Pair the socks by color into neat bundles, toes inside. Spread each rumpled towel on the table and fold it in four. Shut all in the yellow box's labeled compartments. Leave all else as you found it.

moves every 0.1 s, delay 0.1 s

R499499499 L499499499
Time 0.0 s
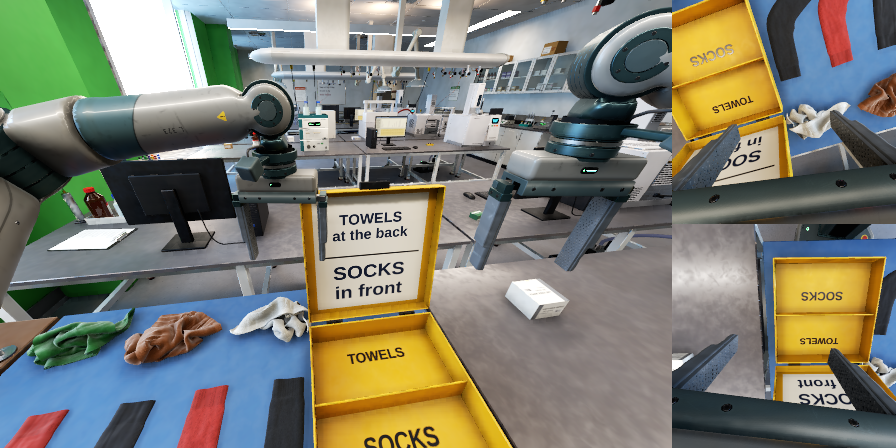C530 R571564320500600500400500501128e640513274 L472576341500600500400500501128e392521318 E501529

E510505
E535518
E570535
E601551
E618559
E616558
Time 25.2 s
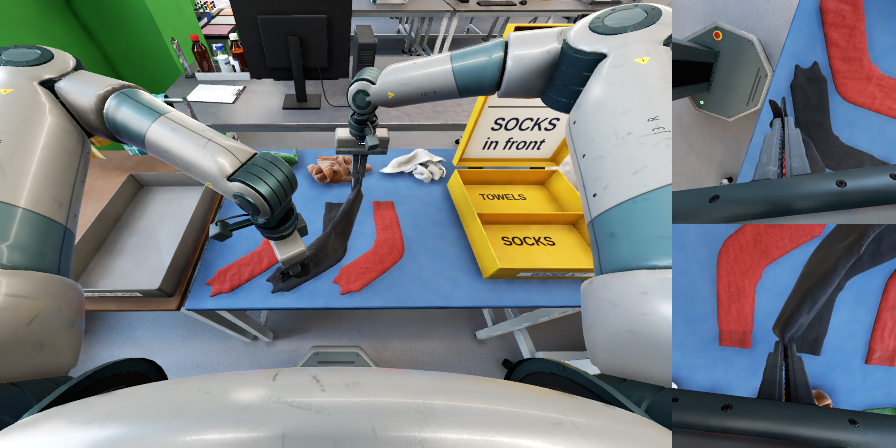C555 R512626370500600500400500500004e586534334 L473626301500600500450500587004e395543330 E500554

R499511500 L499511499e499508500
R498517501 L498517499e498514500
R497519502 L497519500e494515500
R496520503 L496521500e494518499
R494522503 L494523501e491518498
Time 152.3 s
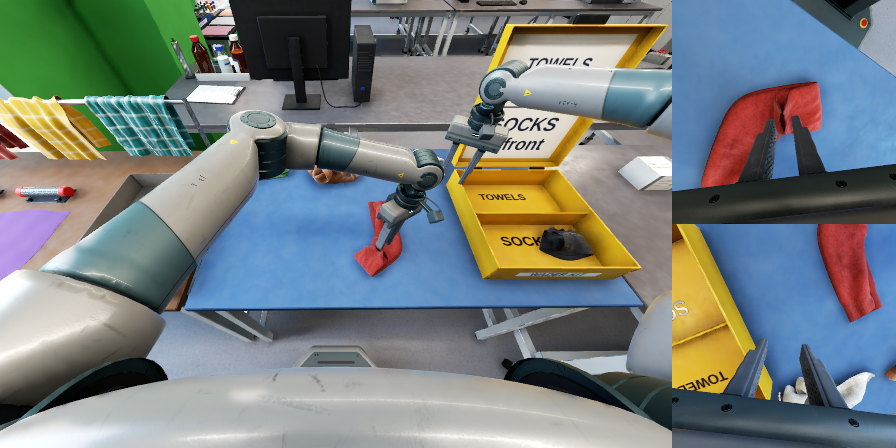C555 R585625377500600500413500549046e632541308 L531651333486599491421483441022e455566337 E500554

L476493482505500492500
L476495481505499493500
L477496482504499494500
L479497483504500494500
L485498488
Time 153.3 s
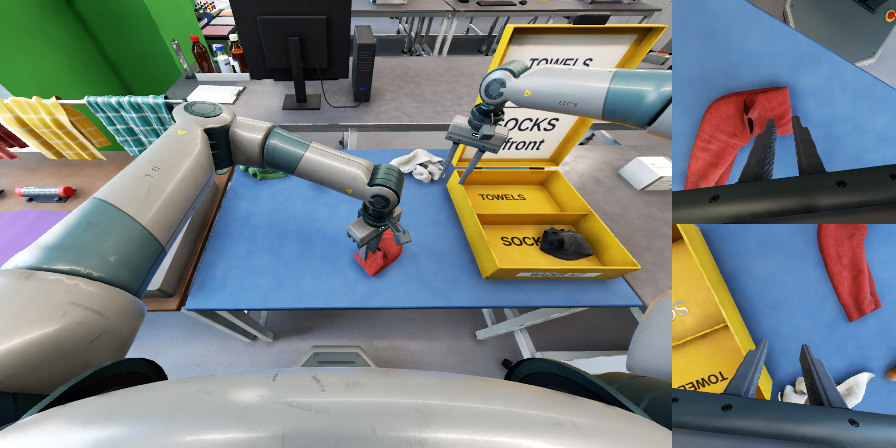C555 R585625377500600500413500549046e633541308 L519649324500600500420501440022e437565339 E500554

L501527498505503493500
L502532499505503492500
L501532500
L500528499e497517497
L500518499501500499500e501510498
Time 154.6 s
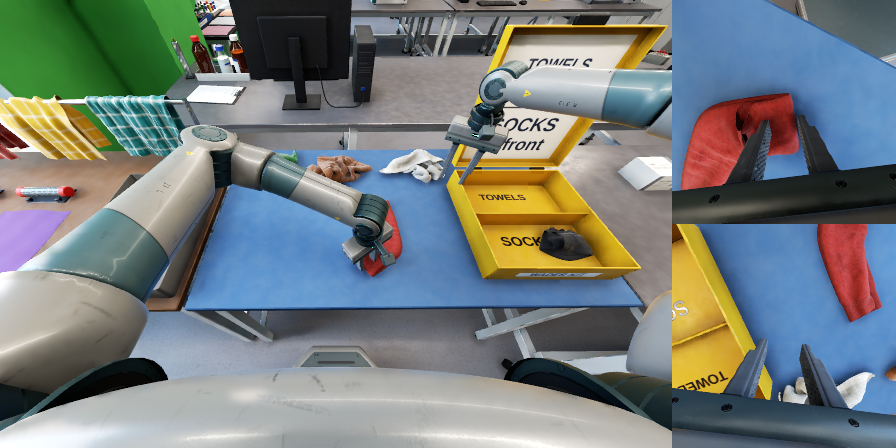C555 R585625377500600500413500549046e633541308 L520664324510599507419512443038e434575337 E500554

L499502499
L499503499
L500503499
L500502499
L500502499
L499502499
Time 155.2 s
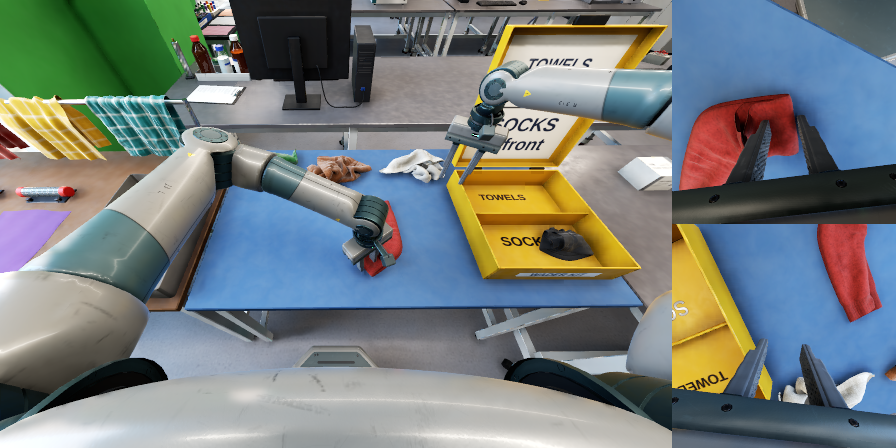C555 R585625377500600500413500549046e633541308 L521665324510599507419512443038e434576337 E500554

L499502499
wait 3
L499501499
hold
hold
L499501499
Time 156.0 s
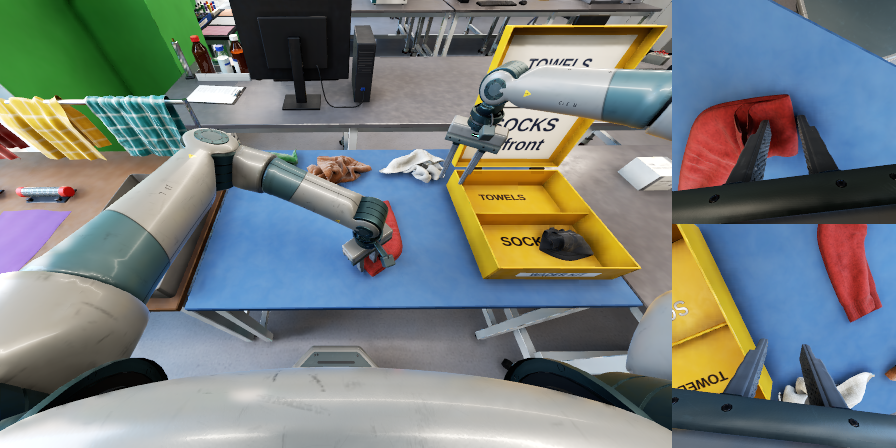C555 R585625377500600500413500549046e633541308 L521666324510599507419512443038e434577337 E500554

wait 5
L500501499500500500492
hold
L499501499500500500492
hold
L498502499500500501492
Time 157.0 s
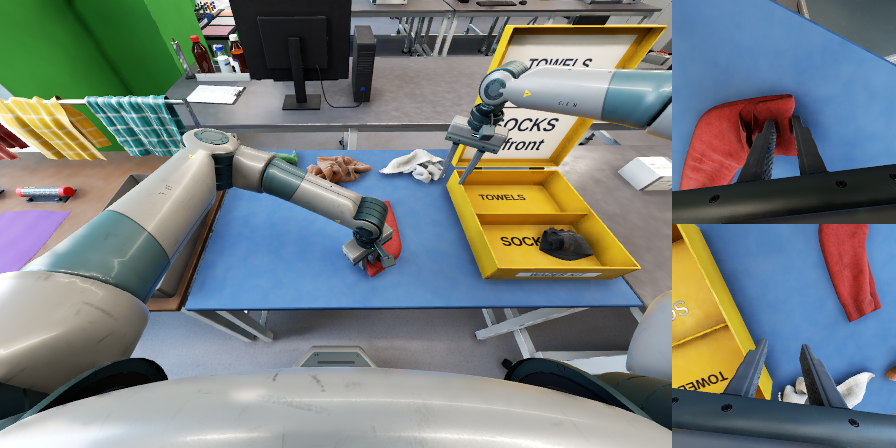C555 R585625377500600500413500549046e633541308 L521666324510599507419513443024e434577337 E500554

hold
L498502499499500501493
hold
L498502499499500500495
L498502499500500500500
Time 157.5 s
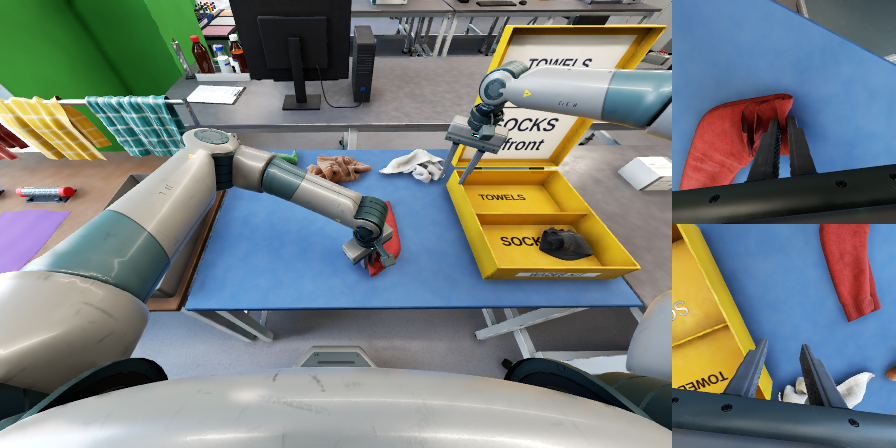C555 R585625377500600500413500549046e633541308 L521666324510599507419512443007e434577337 E500554

L498502499500500500497
hold
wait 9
R501498498 L499496499500499501500
R503497497 L500490499499498502500
R505497496 L502484500499496502500
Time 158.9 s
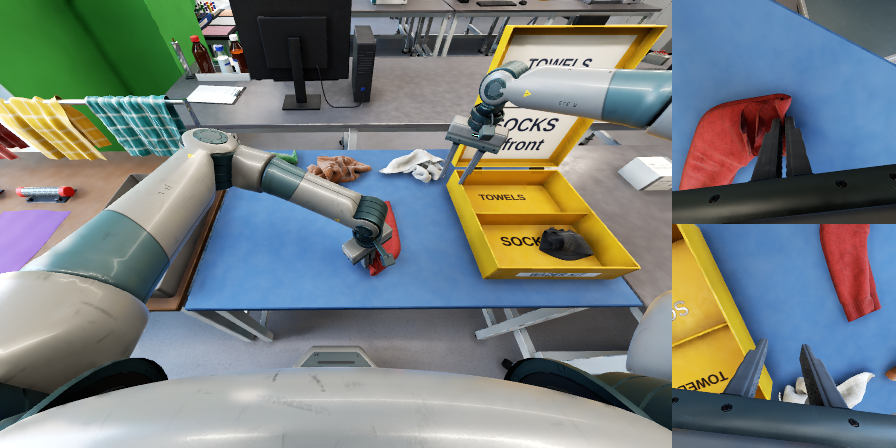C555 R586625376500600500413500549046e633541307 L521665324510599507419512442006e434576337 E500554

R505496495 L504482501498496502500
R505496495 L504481502498496502500
R506496495 L505481504498495503500
R506496495 L506481505498493503500
R507496494 L508481506498491503500
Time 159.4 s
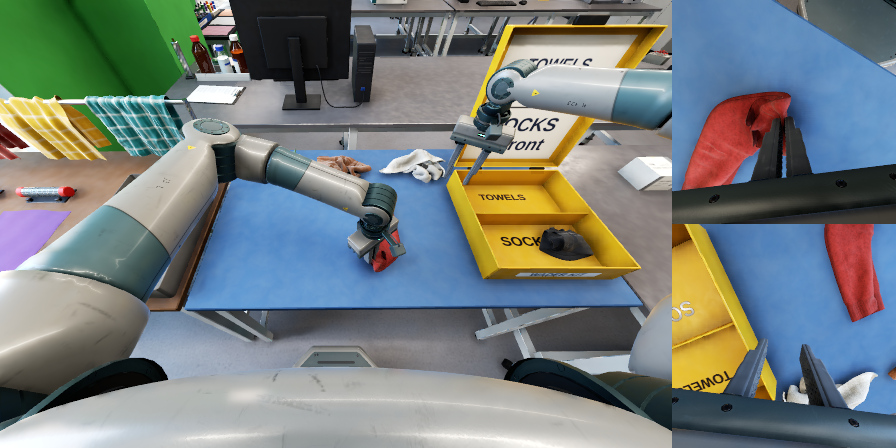C555 R588624375500600500413500549046e635541305 L523658325506600504423507436006e438571338 E500554

R508496494 L511481509498489502500
R509496493 L515480512498487502500
R509496493 L518480515498484502500
R509496493 L519482517498483503500
R510495493 L518486520497482503500
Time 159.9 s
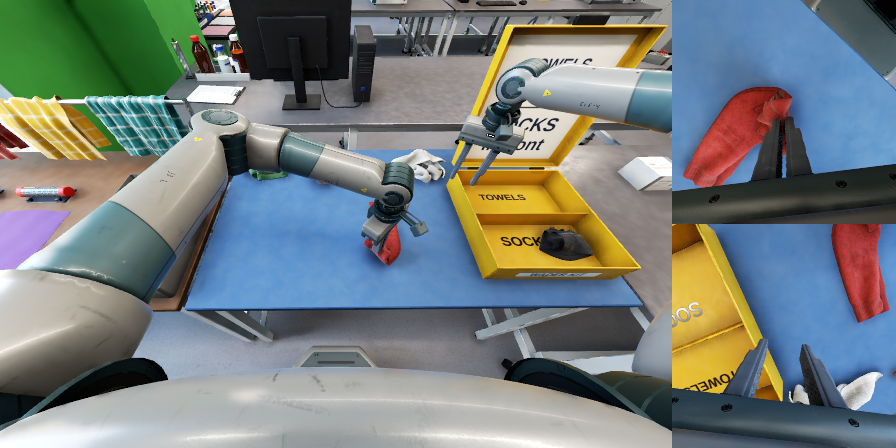C555 R592623373500600500413500549046e638541302 L529650331501600501437502422006e445567338 E500554

R510495493 L516491521496482502500
R511494492 L513496522495481502500
R511495492500501500500 L511499523494481502500
R511494492 L509501524493481502500
R511495492 L508502524492481501500
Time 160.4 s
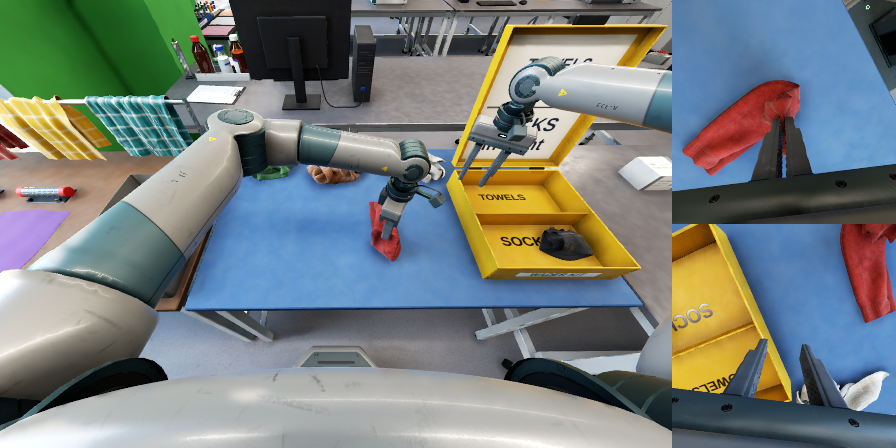C555 R597621370500600500413500550046e641541298 L535648341498600493460493409006e453568337 E500554

R510494492 L507504523492481501500
R510495493 L506504522492482501500
R509495493 L505505520493484501500
R509496493 L503507519493487502500
R509496493 L503510517493490502500
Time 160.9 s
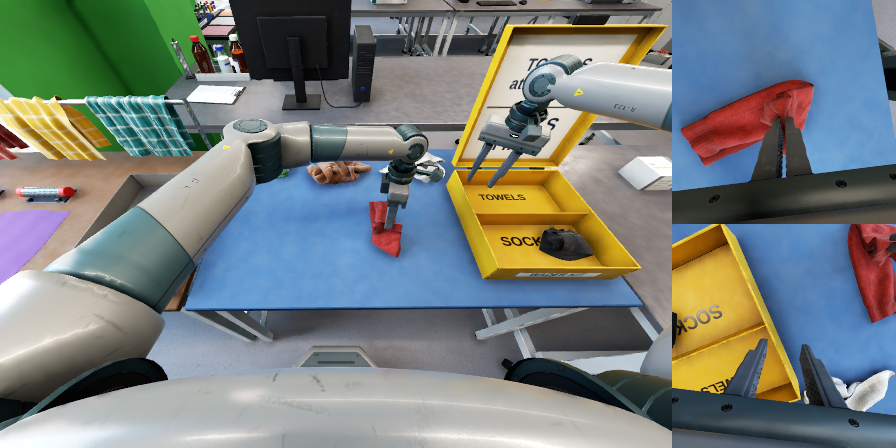C555 R602620367500600500414500550046e644541294 L538650350499598480484481403005e458572336 E500554

R508495494 L502512515493492502500
R507496494 L501514514494494502500
R506496495 L501516512495494501500
R506496495 L501516511495494501500
R506496495 L500516510495494501500
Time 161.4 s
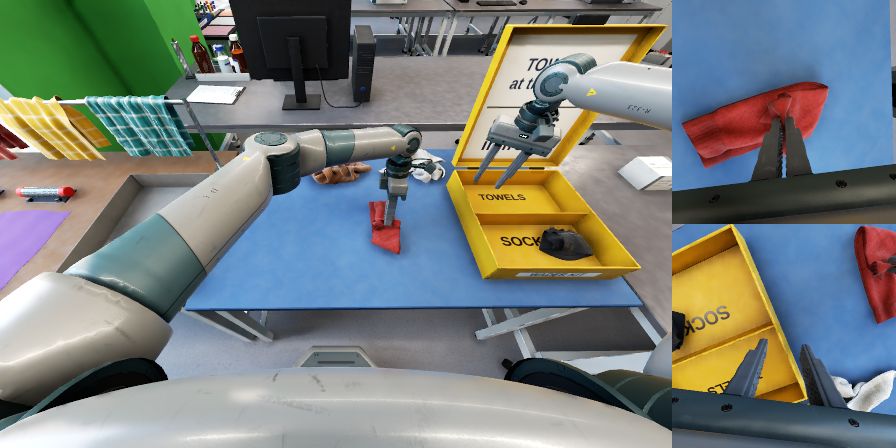C555 R605618365500600500414500550046e646541291 L539657357499596471494471405005e467577332 E500554

R505496495 L500516508495495501500
R504497496 L500515508496496502500
R503497497 L500510505498497501500
hold
R500498498
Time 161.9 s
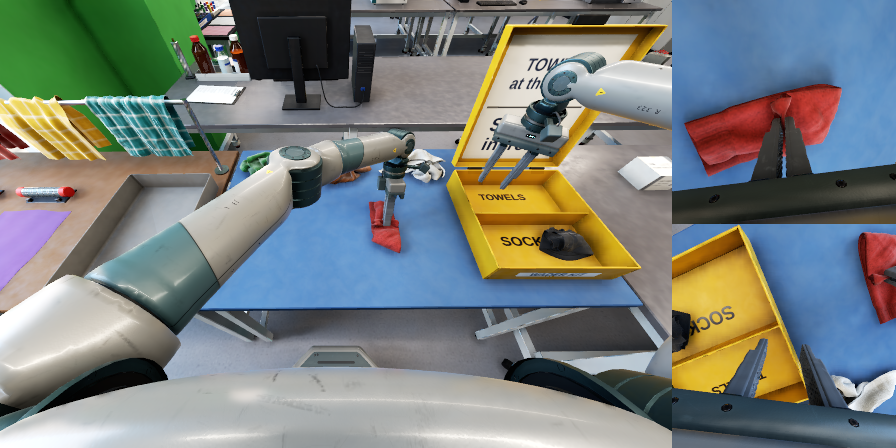C555 R607618364500600500413500550046e647541289 L539662360500594465500465406005e476580328 E500554

L498499499500500500500
hold
hold
hold
hold
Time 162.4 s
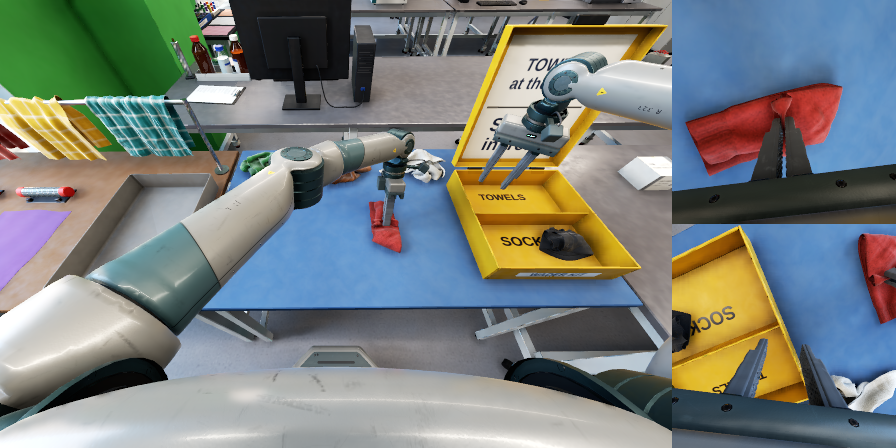C555 R607618364500600500414500550046e647541289 L539662360500594465500465406005e477580328 E500554

hold
hold
L498498497
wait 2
L498499498
hold
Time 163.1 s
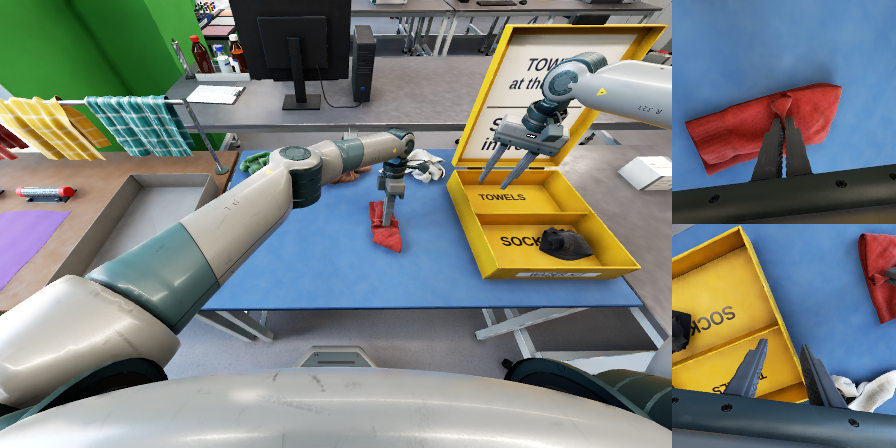C555 R607618364500600500414500550046e647541289 L539662360500594465500465406005e476580328 E500554

hold
L498499498500500500517
hold
hold
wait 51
L499488500504500500500
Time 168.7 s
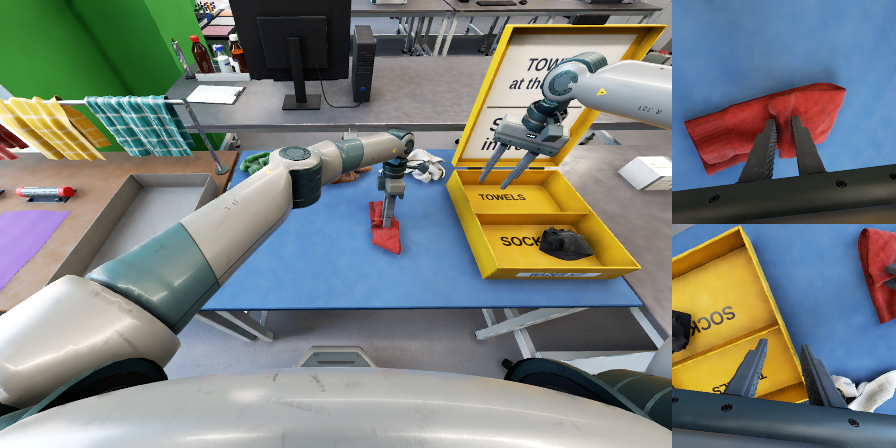C555 R607618364500600500414500550046e647541289 L539662360500594465500465406022e476580328 E500554

L498477502507500500500
L497467503511499499500
L495464503512500499500
L492464501511504498500
L489465500509509498500
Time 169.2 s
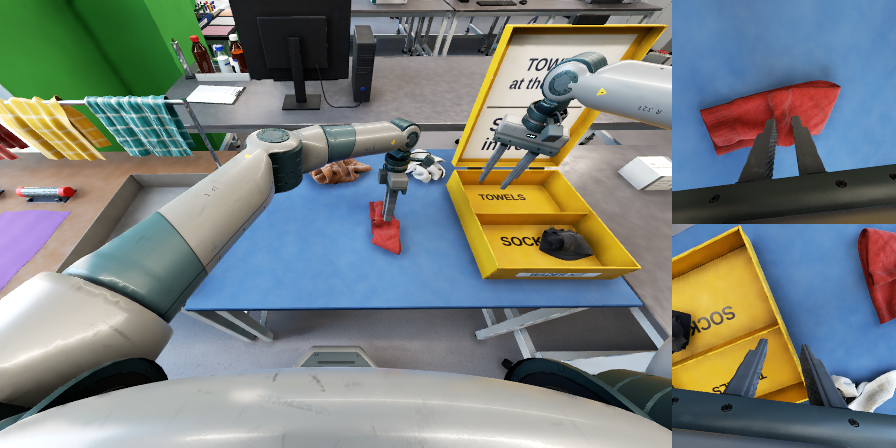C555 R607618364500600500414500550046e647541289 L538651361500598479499479402022e464571334 E500554

L481466497507514498500
L473466495507517498500
L463466492507518498500
L455468489506518498500
L448473487506518498500
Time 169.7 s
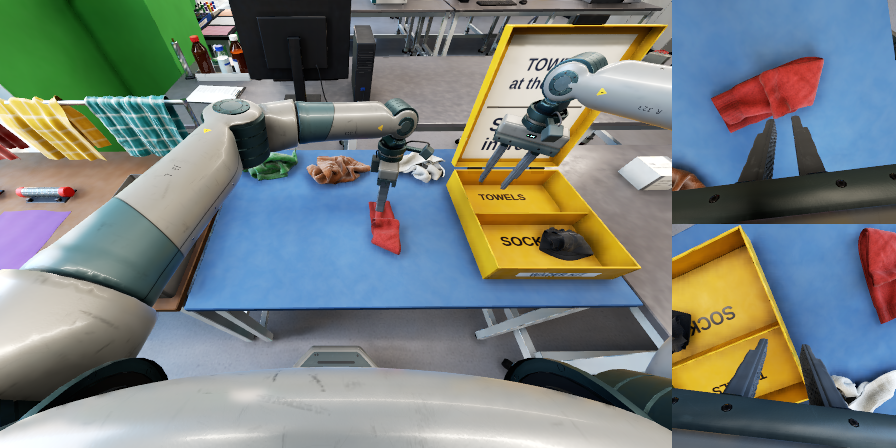C555 R607618364500600500414500550046e647541289 L527637359499599490476490403022e447561338 E500554

L445478486506517499500
L445484485505515499500
L447488484504513499500
L450492485503512499500
L455495486503510499500
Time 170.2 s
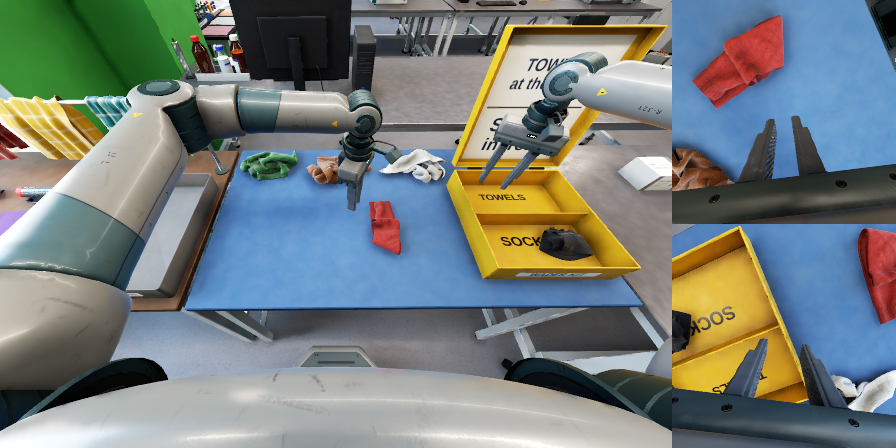C555 R607618364500600500414500550046e647541289 L505631353500600498456499410022e422556338 E500554

L469497490502507500500
L483499494
hold
hold
hold
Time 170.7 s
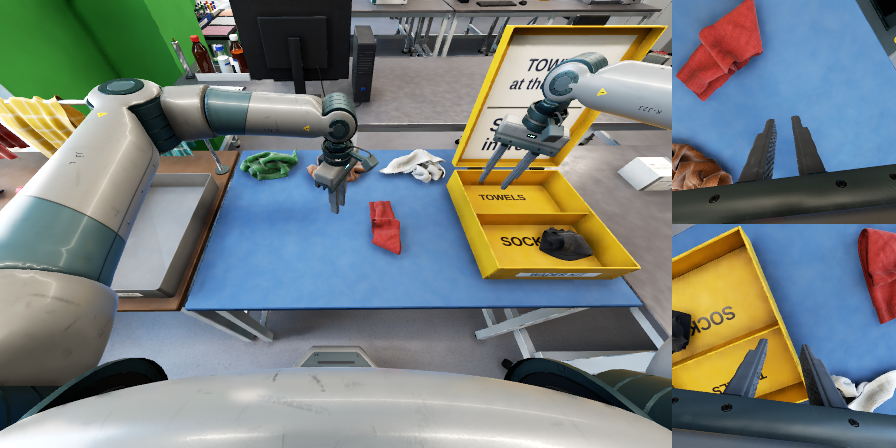C555 R608618364500600500414500550046e647541289 L498630351500600500450500413022e414555337 E500554

L499499499
hold
hold
L500499500
hold
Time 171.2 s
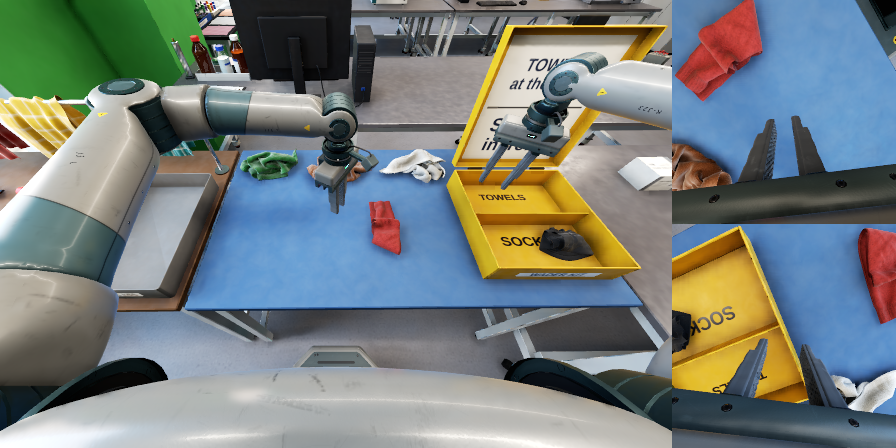C555 R608618364500600500414500550046e647541289 L498630351500600500450500413022e414555337 E500554

hold
hold
R486499501500504500492 L492497498500503500500
R473499503500508500500e489495516 L485496497500507500500
R461500506500512500500e484495523 L479494497500510500500
R456501507500514500496e481494526 L475494497500511499500
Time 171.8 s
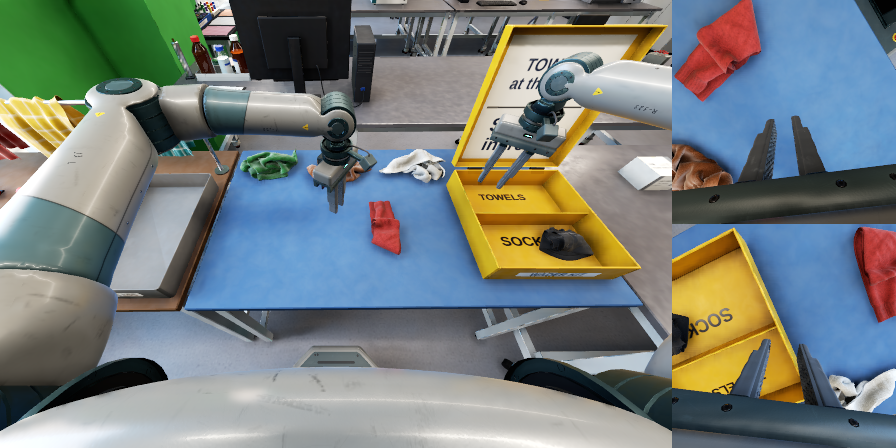C555 R603618365500600500416500555038e645540293 L495629351500600500447500416022e410554336 E500554

R453502508500516500500e478496529 L473493497500513500500
R450504509500517500500e475496531 L471492496500514500500
R447506510500519500500e471497534 L469491496500516500500
R444509511501521501500e468500536 L466491496500517500500
R443512513501522501500e465502537 L462490496500518500500
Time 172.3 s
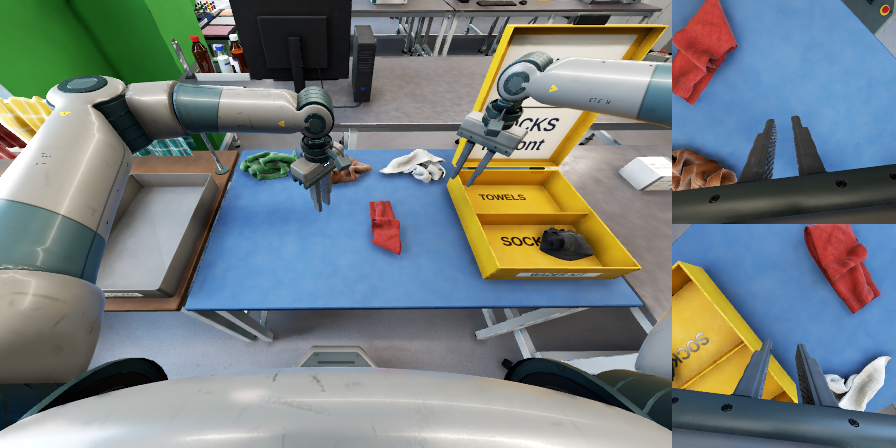C555 R583619369500600500432500573034e635538305 L484626350500600500431500428022e399552332 E500554

R442514514501523501500e462502537 L460490495500519500500
R445517515500524500500e459504537 L459489495500519500500
R447518515500525500500 L460490495500519500500
R452519514500524500500 L461490495500519501500
R456520514500522500500 L463490495500519501500e471493483
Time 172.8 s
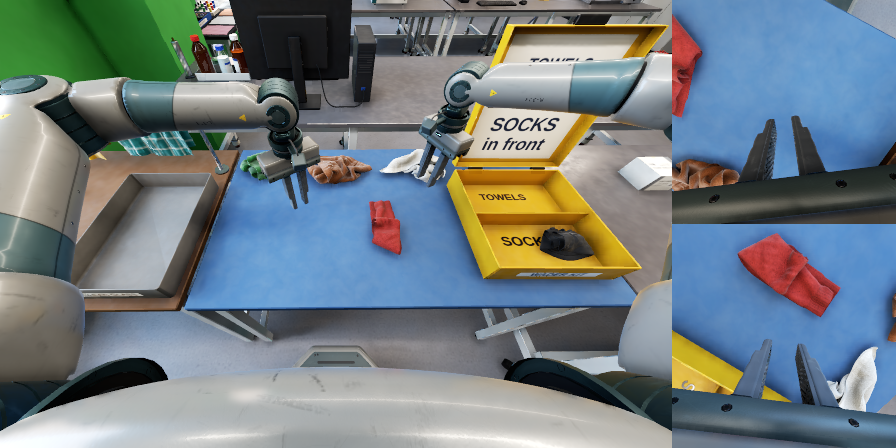C555 R560626375500600500461500592034e619539319 L468622348501600500414501449022e384550325 E500554

R462523513499520500500 L465490495500517501500
R467528512498518500500 L468491495500516500500
R473531510497516500500 L471493496500514500500
R477533510497514500500 L474493497500513500500
R481532509497512500500 L477493497500511500500
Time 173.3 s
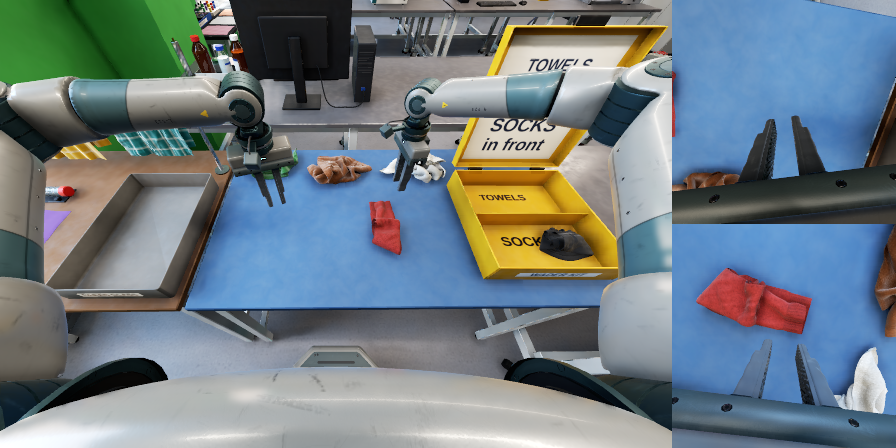C555 R546638381500600496488504599034e605547329 L454619347501600500404501471022e373548317 E500554

R484529508498510500500 L480494497500510501500
R489520504499507500500 L487496497500507501500
L493497498
hold
L500498499500500500500
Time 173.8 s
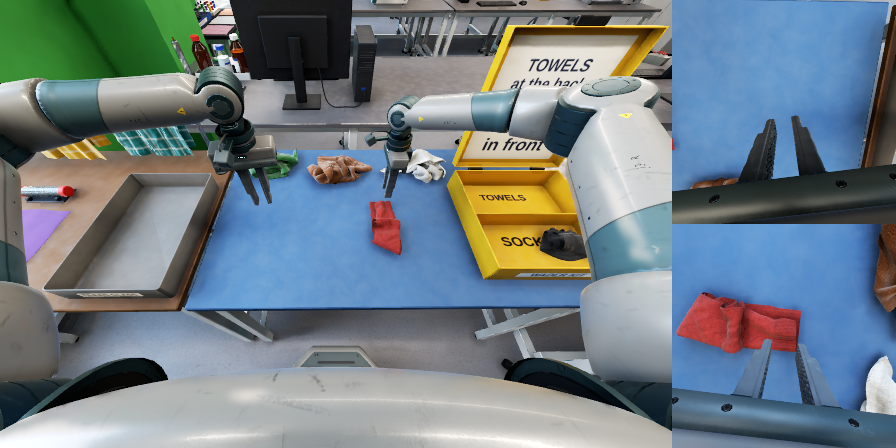C555 R540647383500600493499507600034e599552332 L448618346500600500402500483022e369548314 E500554

R501499499500500500500 L501499499
hold
hold
hold
hold
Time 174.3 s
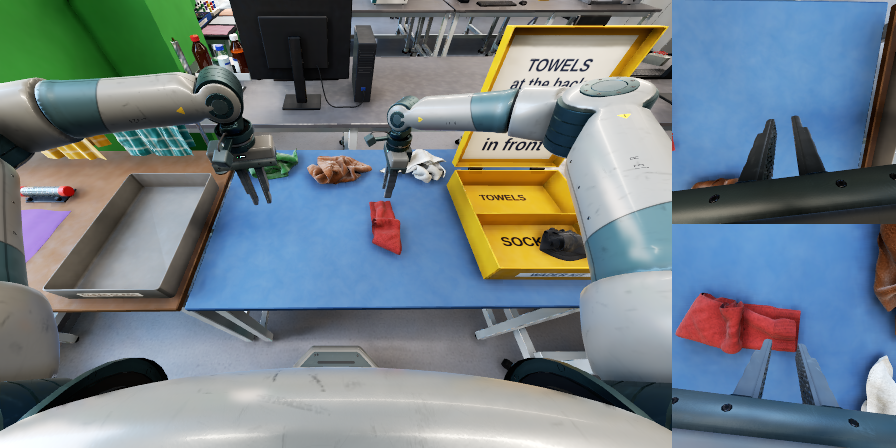C555 R540648383500600493499507600034e599552332 L448618346500600500402500482022e369548314 E500554

hold
R501499499 L502499499
hold
hold
R501499499
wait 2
R500507502500499500503
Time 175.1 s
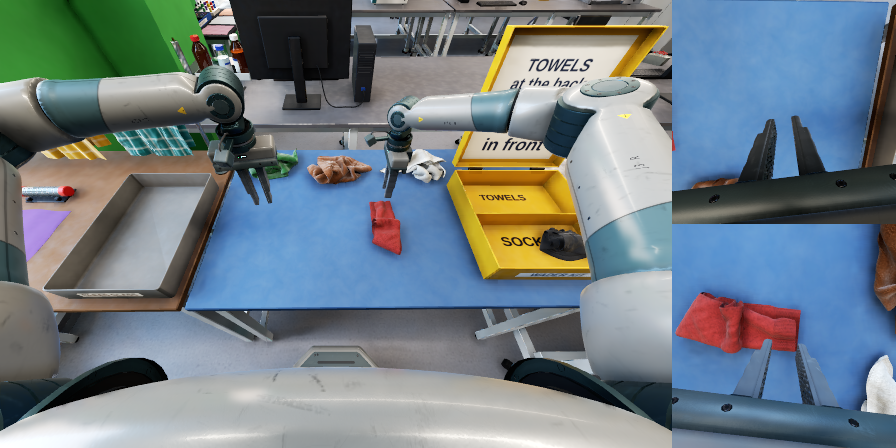C555 R541648383500600493499507600034e599552332 L448618346500600500402500482022e369548314 E500554

R500517505499498500500
R499529506
R499536505498498501500
R500536503499498501500
R501531500
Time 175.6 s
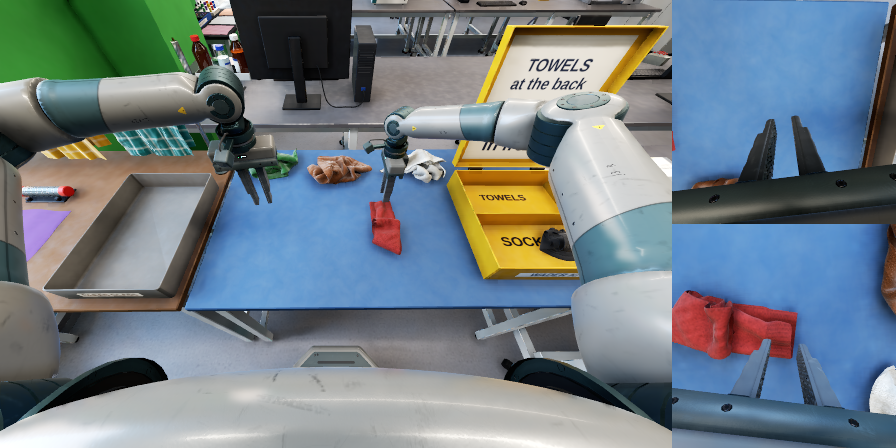C555 R540659386500600491497509600037e595560333 L448618346500600500402500482022e369548314 E500554

R500519499
R500509499
L500499498
hold
hold
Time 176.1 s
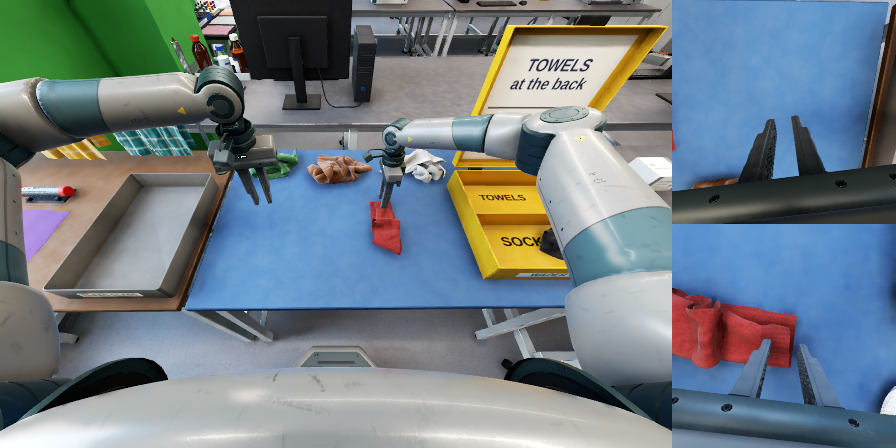C555 R540664386500600491496509600037e594564333 L448618346500600500402500482022e369548314 E500554

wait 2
R501501498
R501502498
R501503498
R500503499
R500503499
R500503499
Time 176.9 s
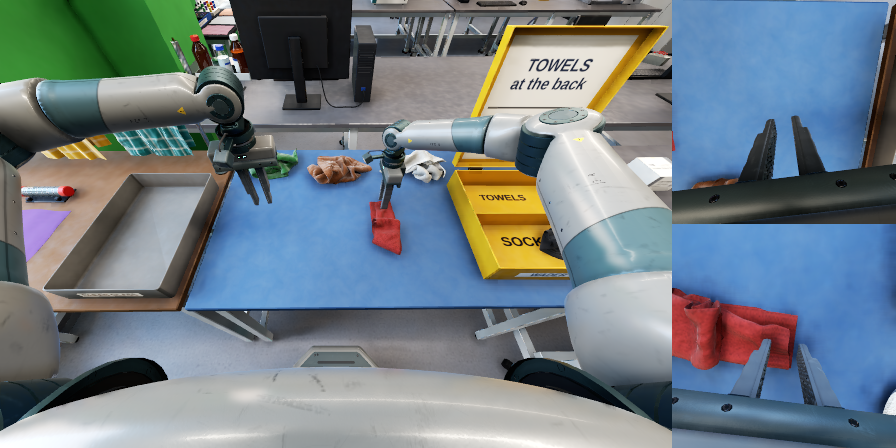C555 R540665386500600491496509600037e594564333 L448618346500600500402500482022e369548314 E500554

R500503499
R500503498
R500503498
R500503498
R501503499
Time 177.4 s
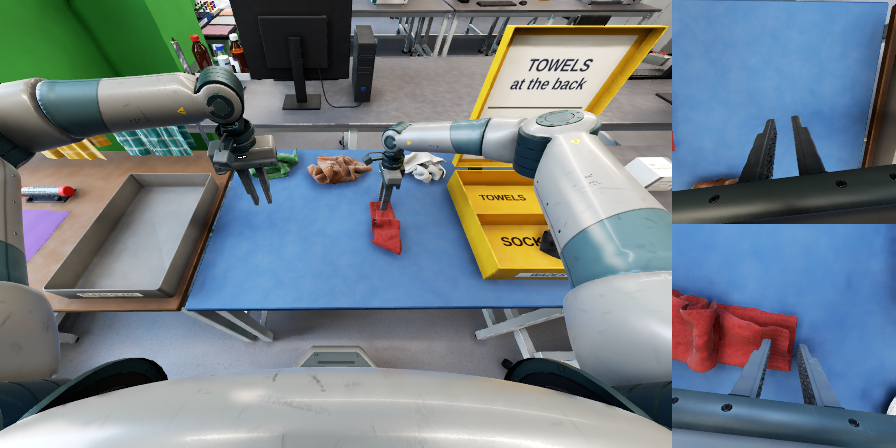C555 R540667385500600491496509600037e594565333 L448618346500600500402500482022e369548314 E500554

hold
hold
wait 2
R501502498500500500492
hold
R500502498500500500492
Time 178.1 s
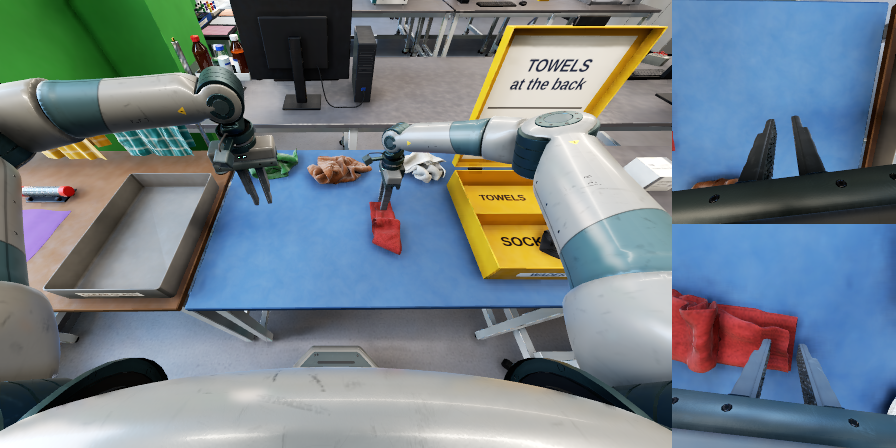C555 R540667386499600491496509600029e594566334 L448618346500600500402500482022e369548314 E500554

hold
R500503499501500499492
hold
R501503499501500500494
R501502499
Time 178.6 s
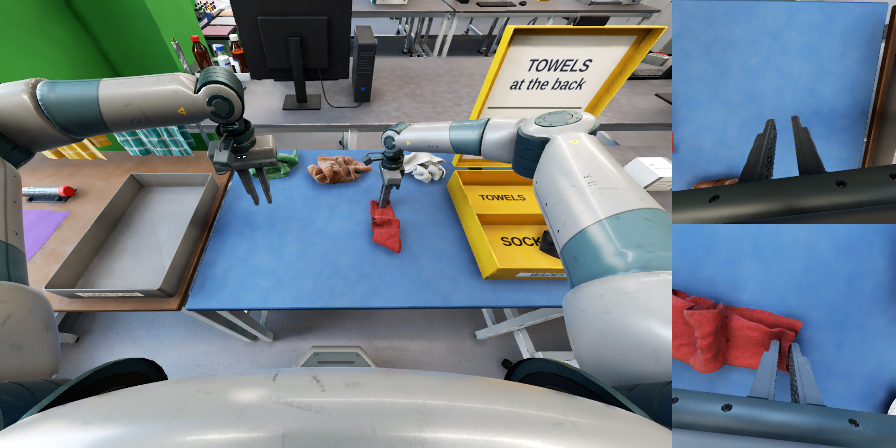C555 R540667386500600491496509600009e593565334 L448618346500600500402500482022e369548315 E500554

R501502499500500500497
hold
R501503499500500500497
R501502499
hold
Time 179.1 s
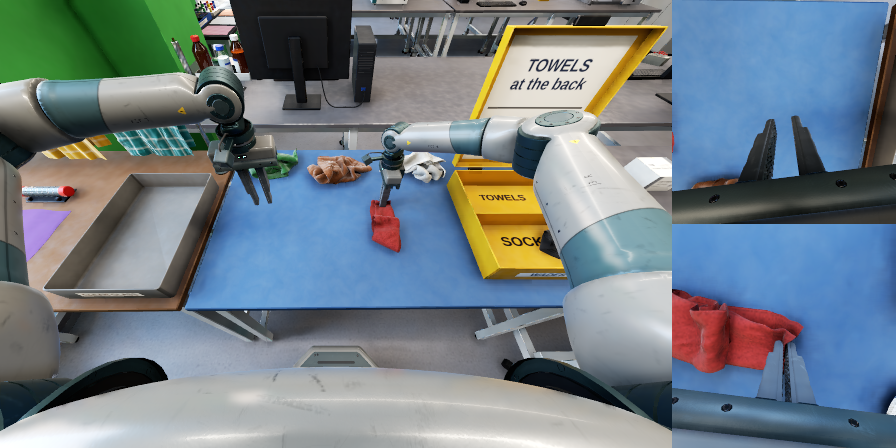C555 R540667386500600491496509600004e594565334 L448618346500600500402500482022e369548314 E500554

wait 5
R501503498
hold
hold
R501495498501501499500
R501490497503501499500
R501484495505501499500
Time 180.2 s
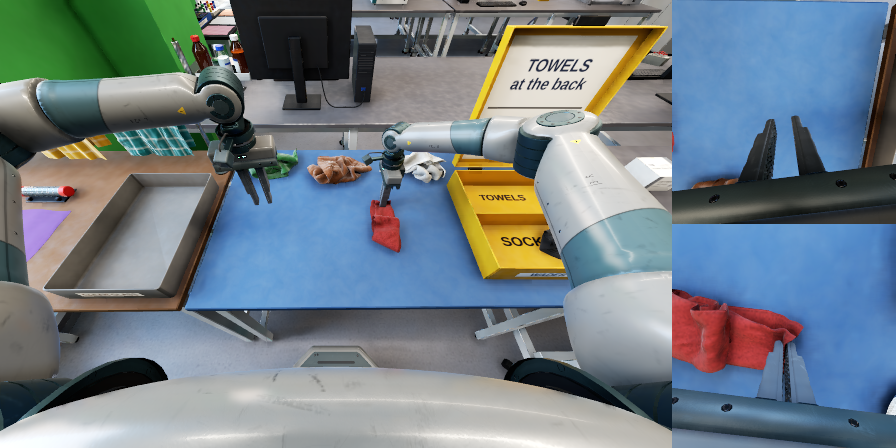C555 R540666385500600492497508600004e594564333 L448618346500600500402500482022e369548314 E500554

R501480493506501500500
R500478490507501500500
R500478488508502500500
R500480485509502500500
R500482482509501500500
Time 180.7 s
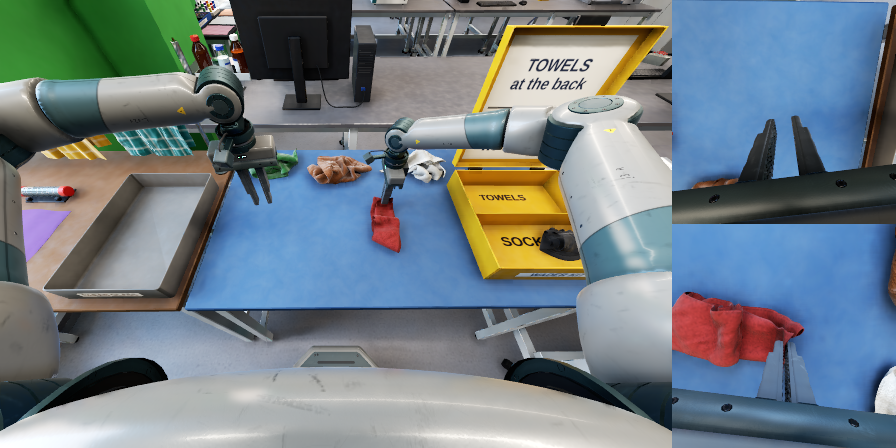C555 R540657382500600503499497600004e602557330 L448618346500600500402500482022e369548314 E500554

R500485479509501500500
R500488478509501500500
R500491478508501500500
R501494480506501500500
R501496487
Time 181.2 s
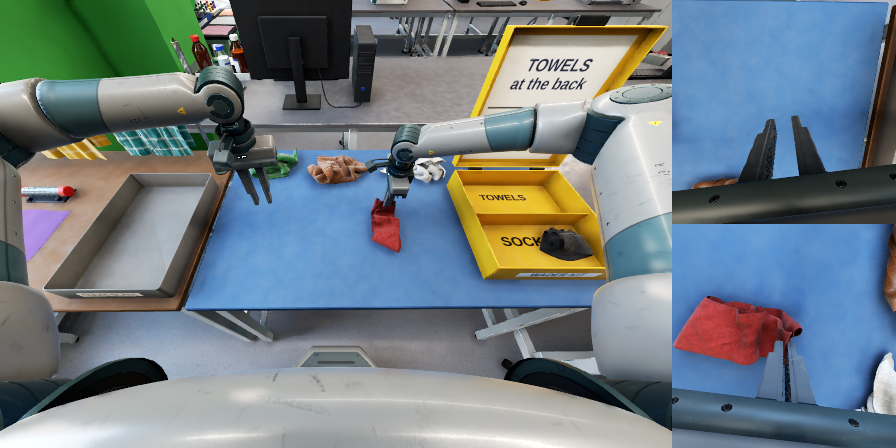C555 R540653373501599516500484599004e610552327 L448618346500600500402500482022e369548314 E500554

R501498493
hold
hold
R500499499501500500500
hold
hold
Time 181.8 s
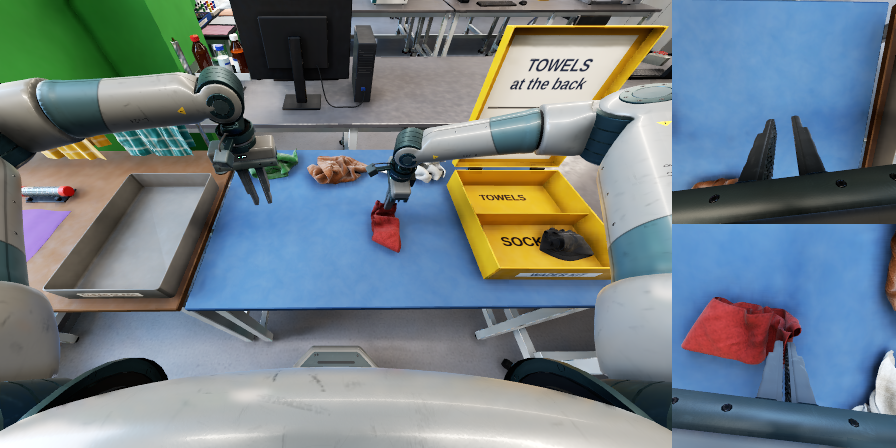C555 R541653372501599517500483599004e611552326 L448618346500600500402500482022e369548314 E500554

hold
R500498494502500500500
R500496489505500500500e503496498
R499495484508500500500
R499495481509499500500
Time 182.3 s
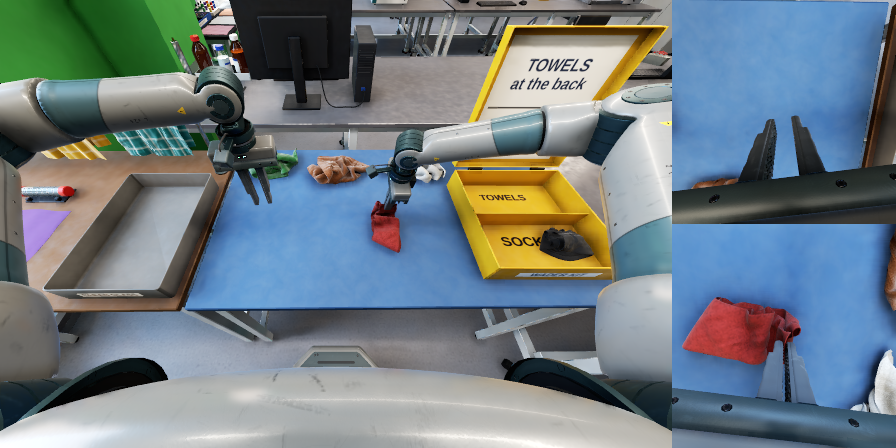C555 R541652370501598520500480598004e612551325 L448618346500600500402500482022e369548314 E500554

R500496478510499500500
R500497477511500500500
R500498475512500500500
R500501475513500500500
R500505474514500500500
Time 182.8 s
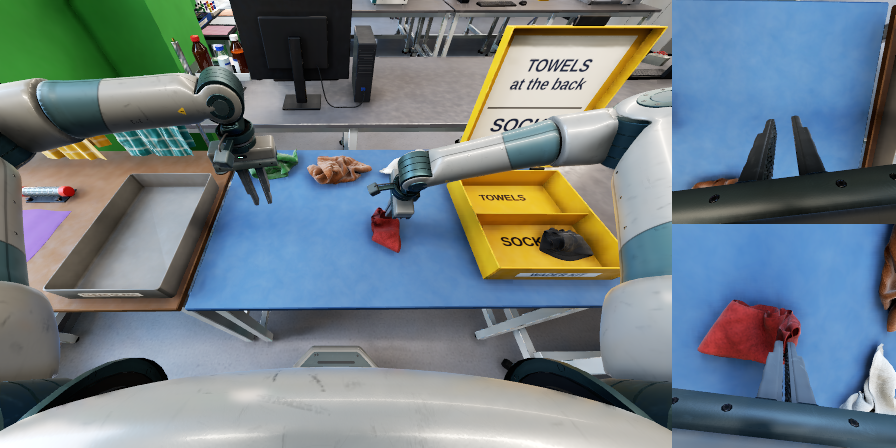C555 R540651361501594535500465594004e617553322 L448618346500600500402500482022e369548314 E500554

R500510475514500500500
R500514476513500501500
R500515479512500500500e499528499
R500514481510500500500
R499513483508500500500
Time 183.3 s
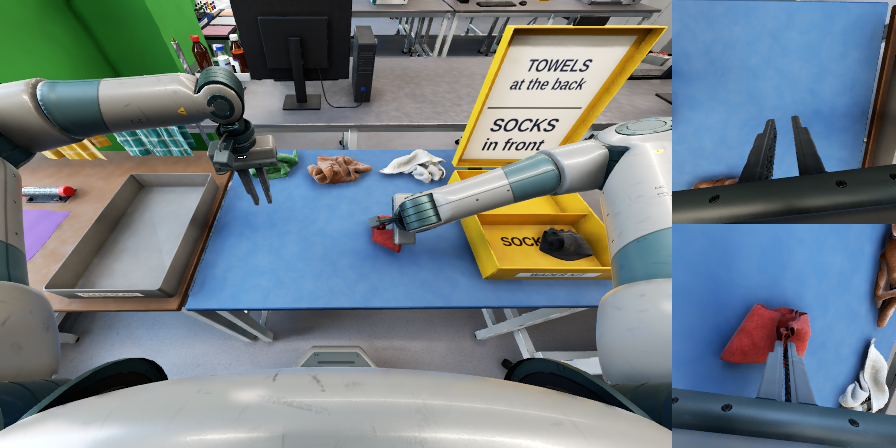C555 R541656352500585552500448585004e617565321 L448618346500600500402500482022e369548314 E500554

R499512485506500500500
R500511487505500500500
R500507492
hold
hold
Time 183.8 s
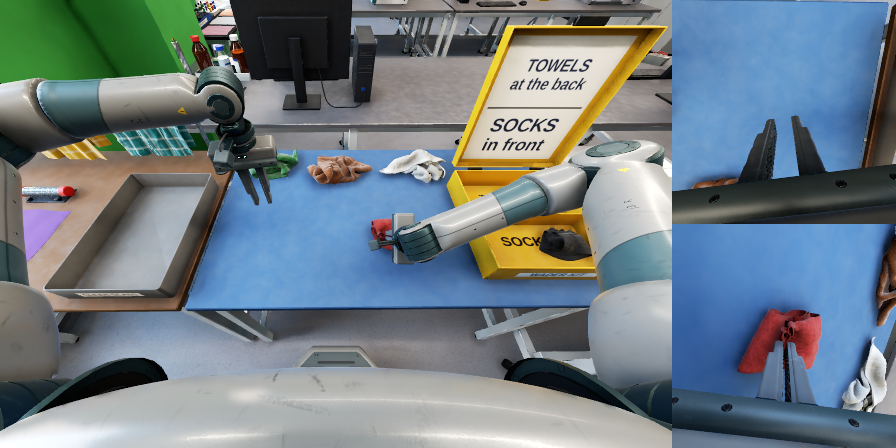C555 R540660347500581559500441581004e617572321 L448618346500600500402500482022e369548314 E500554

hold
hold
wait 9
R500499499500500500518
hold
hold
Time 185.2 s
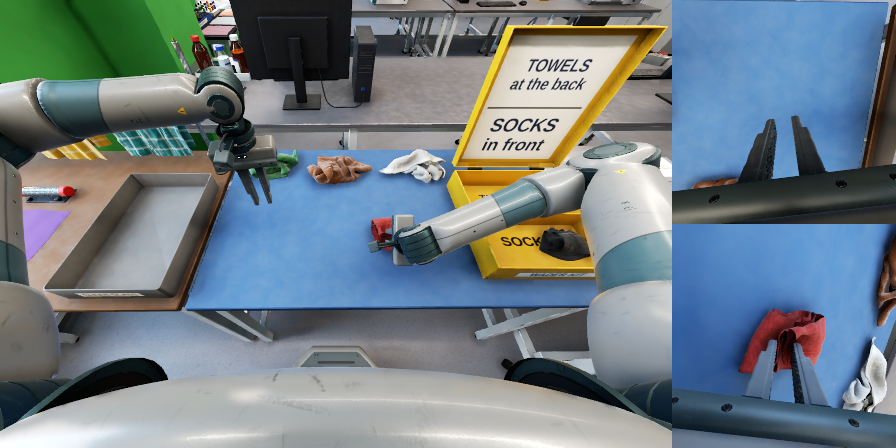C555 R540661347500581559500441581022e617572321 L448618346500600500402500482022e369548314 E500554

hold
hold
hold
hold
hold
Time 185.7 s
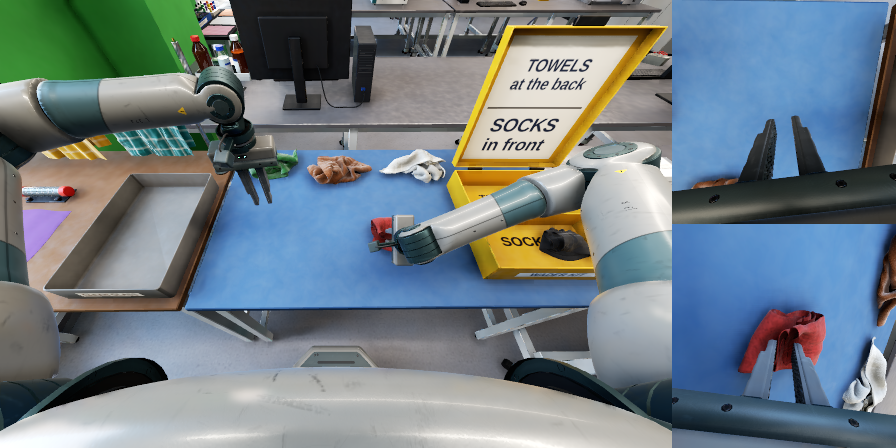C555 R540661347500581559500441581022e617572321 L448618346500600500402500482022e369548314 E500554

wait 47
R500495492497500500500
R500490485494500500500
R500486483492499500500
R500485485491497499500
R500485490492493498500
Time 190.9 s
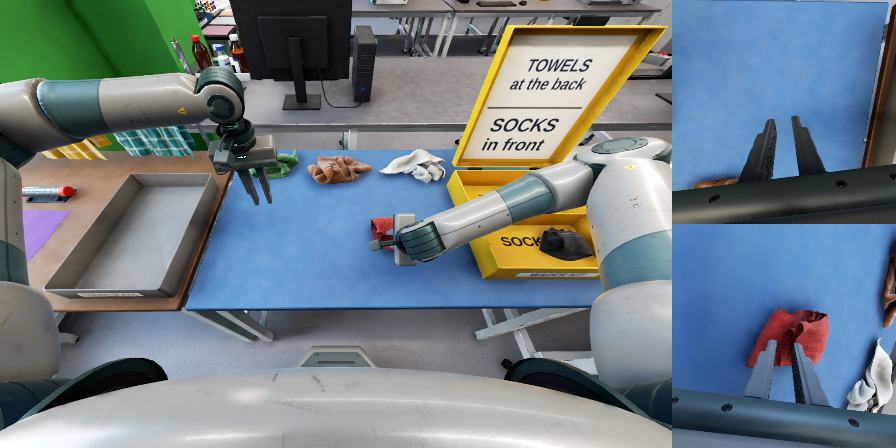C555 R540657342500585552499448585022e618568321 L448618346500600500402500482022e369548315 E500554

R499485493492490497500e504470501
R500485496492486495500
R499485498492484494500
R499485499491482494500
R499485499490481494500
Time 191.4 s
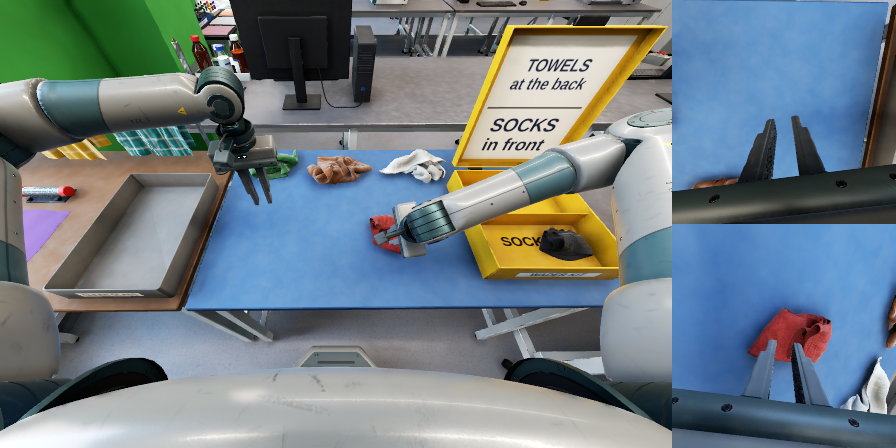C555 R540651341497591542478459588022e619555321 L448618346500600500402500482022e369548314 E500554

R500485500490481494500
R500486502490481493500e494463502
R500487504491481494500
R499489506491482494500
R500491507492483494500e493485502
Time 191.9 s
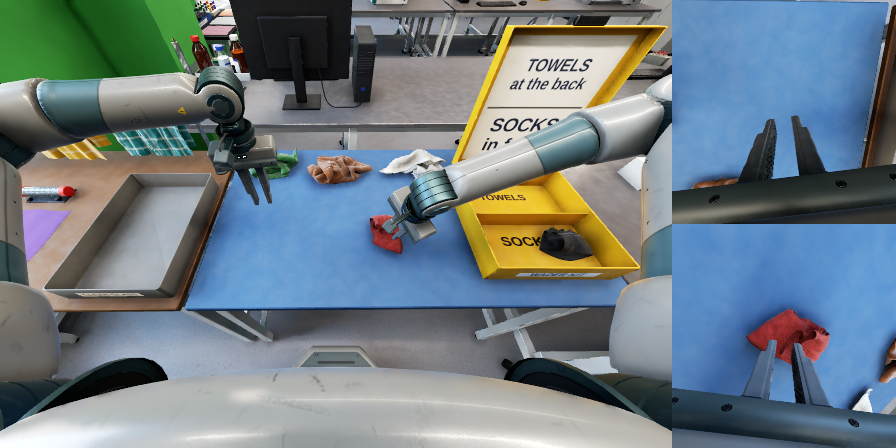C555 R540646342496596527451474583022e618541321 L448618346500600500402500482022e369548314 E500554

R500493508493485495500e495494502
R500495508493486495500e495498503
R501497509494487496500
R501498510494488496500
R500498510495490496500
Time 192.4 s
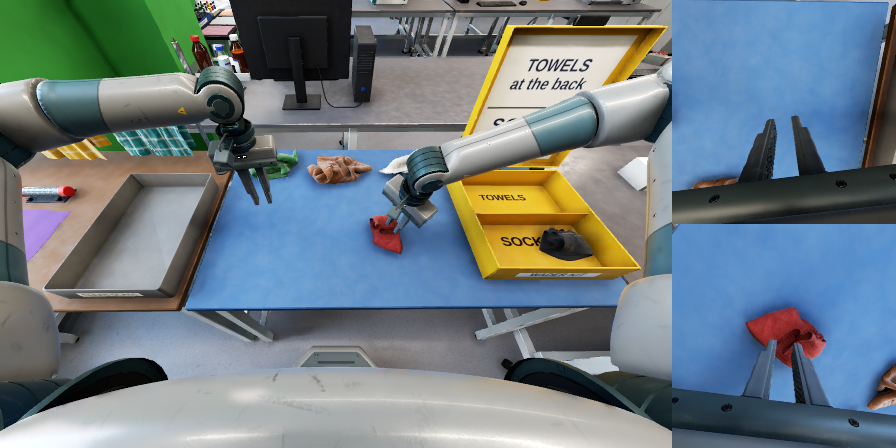C555 R540644346498599517433486573022e615538322 L448618346500600500402500482022e369548314 E500554

hold
R500499502499497499500
R501499500500499500500
R501499499
hold
